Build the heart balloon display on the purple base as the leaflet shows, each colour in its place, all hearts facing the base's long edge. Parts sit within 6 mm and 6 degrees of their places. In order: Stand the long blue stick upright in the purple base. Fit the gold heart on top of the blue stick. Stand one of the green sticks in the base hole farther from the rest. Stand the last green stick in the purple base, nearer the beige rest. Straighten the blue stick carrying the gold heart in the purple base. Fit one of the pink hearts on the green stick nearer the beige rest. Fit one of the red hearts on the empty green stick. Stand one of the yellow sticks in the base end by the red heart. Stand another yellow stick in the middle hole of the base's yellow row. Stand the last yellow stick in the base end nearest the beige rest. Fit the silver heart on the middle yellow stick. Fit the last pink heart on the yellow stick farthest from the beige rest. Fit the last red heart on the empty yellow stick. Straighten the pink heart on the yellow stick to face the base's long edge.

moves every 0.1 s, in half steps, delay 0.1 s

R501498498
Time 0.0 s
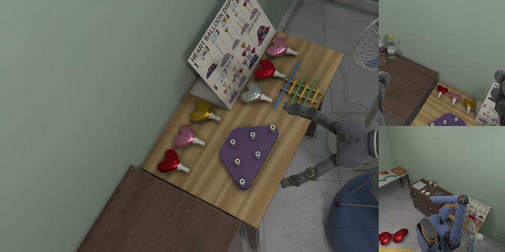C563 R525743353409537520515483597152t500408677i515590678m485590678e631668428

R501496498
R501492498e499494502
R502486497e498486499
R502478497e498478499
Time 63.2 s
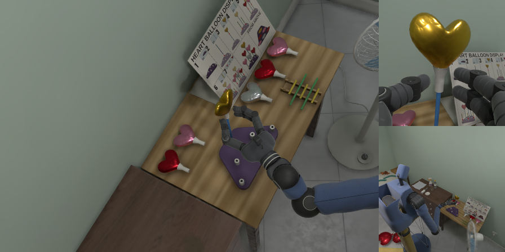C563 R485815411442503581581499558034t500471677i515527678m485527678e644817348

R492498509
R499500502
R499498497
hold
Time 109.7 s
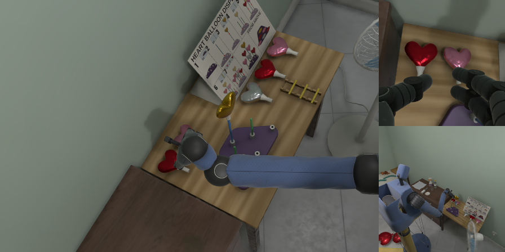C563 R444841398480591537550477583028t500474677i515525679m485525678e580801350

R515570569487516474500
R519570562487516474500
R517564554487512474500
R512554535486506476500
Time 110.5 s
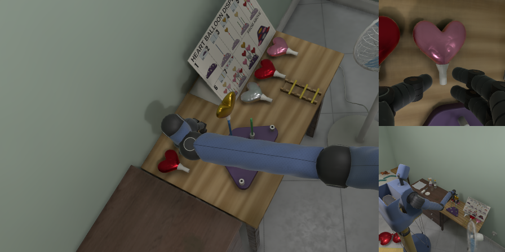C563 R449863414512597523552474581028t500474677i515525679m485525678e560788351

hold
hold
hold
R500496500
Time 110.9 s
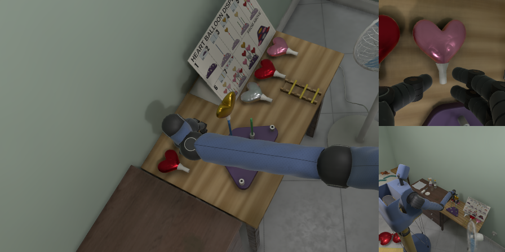C563 R449863414511597523552474581028t500474677i515525679m485525678e560788351

R501496503
hold
hold
hold
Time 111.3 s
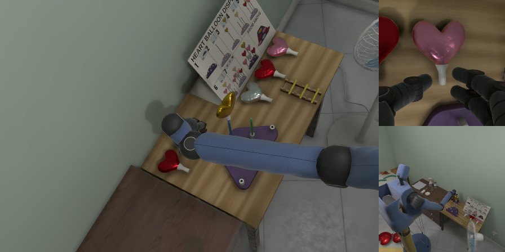C563 R448863415511597523552474581028t500474677i515525679m485525678e560788351

R507520504502502501500
R510544511502502504500
R512552512
R507540509
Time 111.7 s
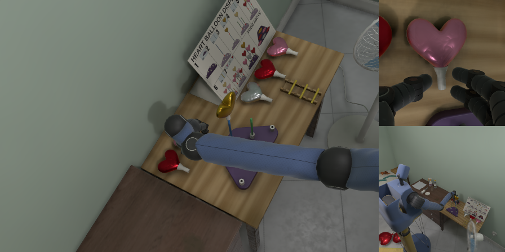C563 R450870417510597523554475581028t500474677i515525679m485525678e560789349

R504524505
R503512502
hold
hold
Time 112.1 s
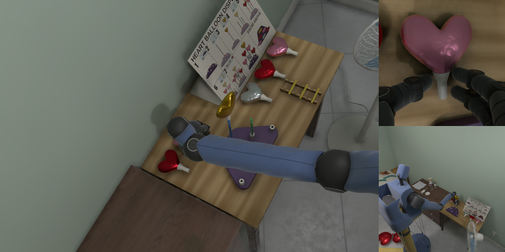C563 R450874417510597524554475581028t500475677i515525679m485525678e559788348

Rt500504500i500494499m500496500
Rt500505500m500495500
Rt500505500i500494500m500495500
Rt500505500i500495500m500495500
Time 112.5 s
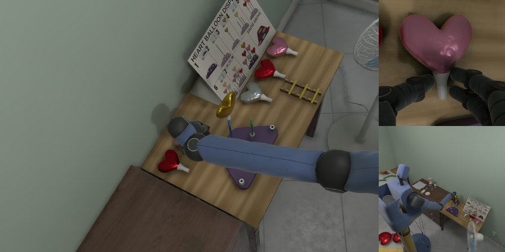C563 R450874418510597524554475581019t500479677i515520678m485521678e559788348

Rt500502500i500495500m500495500
Rt500499500i500500499m500495500
Rt500510496i500492497m500493497
Rt500521491i500484494m500486494
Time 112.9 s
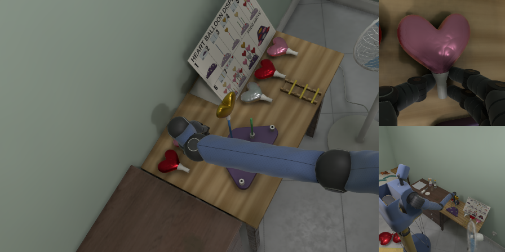C563 R450874418510597524554475581016t500480677i515518678m485517678e559788348

Rt500529486i500477490m500481491
Ri500477490
Ri500476489
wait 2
R499462490504500505500
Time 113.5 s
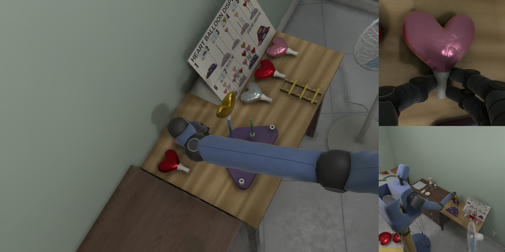C563 R450874418510597524554475581012t500483676i515518678m485515677e559788348

R495428476506500510500
R494416450507498520500
R494424427506498529500
R500432409505498535500
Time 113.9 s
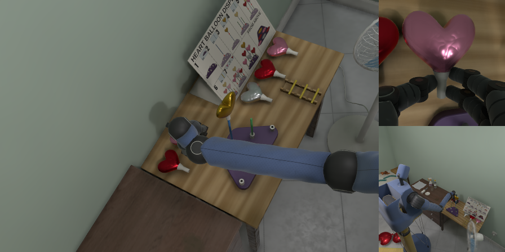C563 R449861410499596527555478580012t500483676i515518678m485515677e571798346

R501434403506498538500
R512440400507498536500e578562434
R524440403508498537500
R546444413513498538500
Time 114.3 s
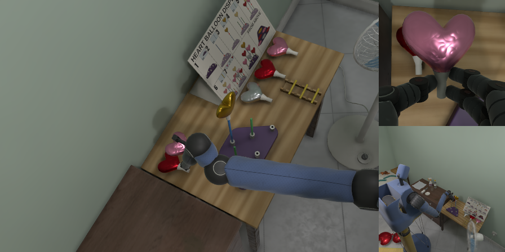C563 R450848391474592530558490581012t500483676i515518678m485515677e590811335

R567446421515498537500
R588456438519500532500
R602466456521502528500e642536472
R610476474522502522500e644526487
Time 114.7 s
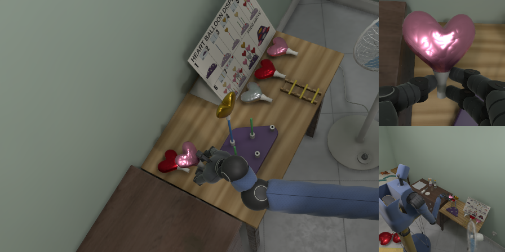C563 R464837377452579539559496581012t500483676i515518678m485515677e618820330

R614484488523504520500e642516491
R615486502524506519500e643510489
R615488514525506521500e648502492
R605486534525506524500e650490505
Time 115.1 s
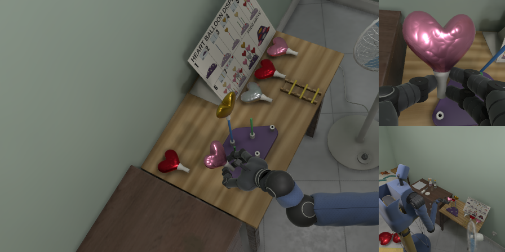C563 R488834377443564551562492578012t500483676i515518678m485515677e648823329

R594484548527508530500e645478522
R575480565525508533500e625470541
R557480577524506535500e602468551
R537480591523506536500e573468557
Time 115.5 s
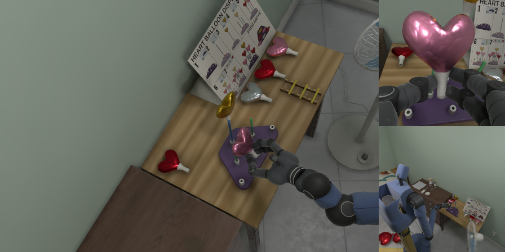C563 R505830389435542563567493574012t500483676i515518678m485515677e673818334

R522480597522506538500e547472558
R509482596520506537500e521480552
R497486589520504537500e499488541
R480494569517502531500e475496527
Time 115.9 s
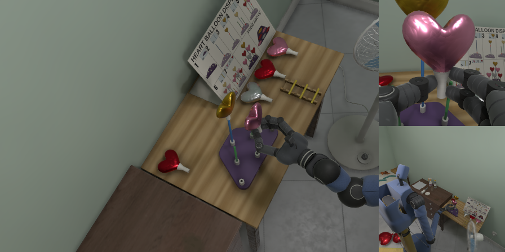C563 R508825409430516570571501570012t500483676i515518678m485515677e678814343

R469506545514502524500e460504516
R476508521e464506509
R491504504504500505500
hold
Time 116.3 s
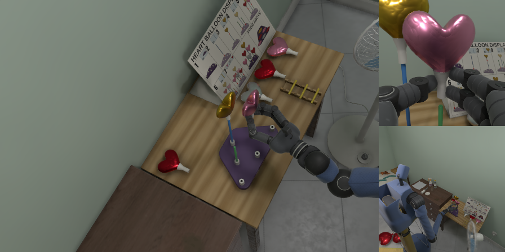C563 R504826418430500572571506570012t500483676i515518678m485515677e673815344

hold
hold
hold
Ri500475489m500483493
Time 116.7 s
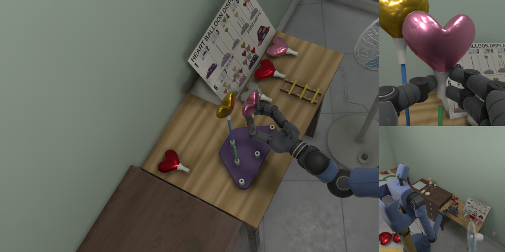C563 R504826418430500571571506570012t500483676i515518678m485515677e673815344

R498500496
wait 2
R502498497
hold
R500500496
R500504496500502500500
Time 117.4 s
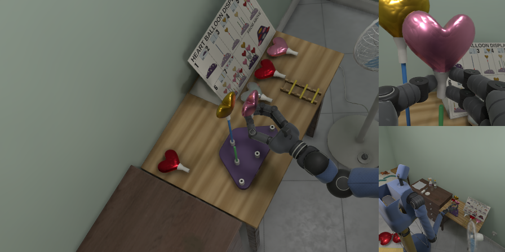C563 R504826417430500571571506570012t500483676i515518678m485515677e672815344

R501508494
R501510494500504500500
R500512496
R500512496
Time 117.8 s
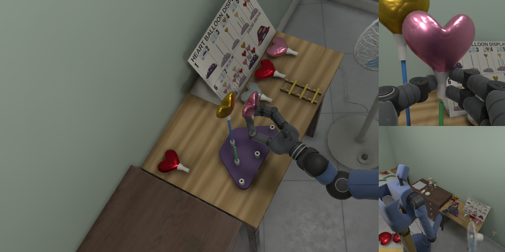C563 R504828417431500573573506569012t500483676i515518678m485515677e671816341

R501510498
R501510498
R501510498
R500510496
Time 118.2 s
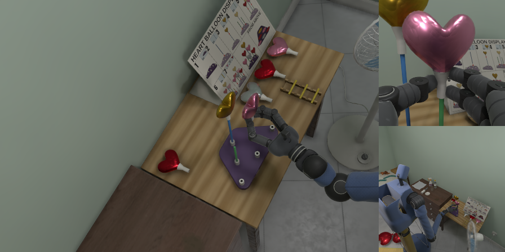C563 R504831417431500573573506568012t500483676i515518678m485515677e671817341

R500510496
R499510497
R501510498
R499510497
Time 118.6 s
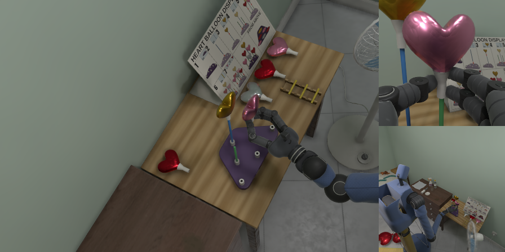C563 R504833417431500573573506568012t500483676i515518678m485515677e670817340

R500510496
R500510496
R502510497
R499508497
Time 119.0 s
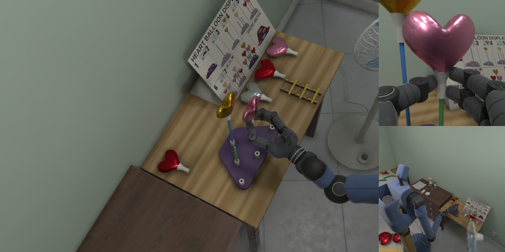C563 R504836417431500573573506568012t500483676i515518678m485515677e670817339

R499504497
R502498497
R502498497
hold
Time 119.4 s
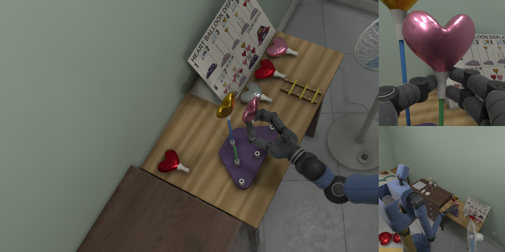C563 R504836417431500573573506568012t500483676i515518678m485515677e670817339

hold
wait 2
R501498498500494500500
R501498498500490500500
Ri500474488
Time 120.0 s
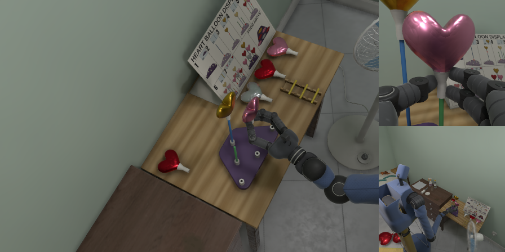C563 R504836417430500571571506570012t500483676i515518678m485515677e672816341

hold
hold
hold
hold
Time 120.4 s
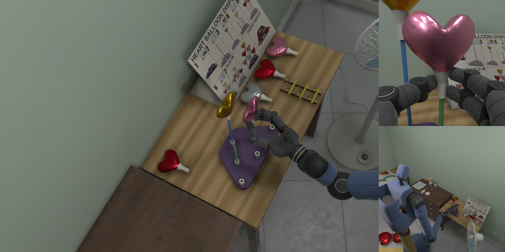C563 R504836417428500570570506572012t500483676i515518678m485515677e672816342

hold
R502498497
hold
hold
hold
